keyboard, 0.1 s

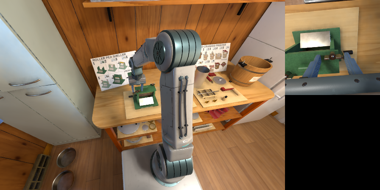R -36 538 535, 0 100 0, -98 0 -21, 54. Base. Camera 722, 0 74 67, 100 0 0

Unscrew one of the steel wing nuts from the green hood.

> f1
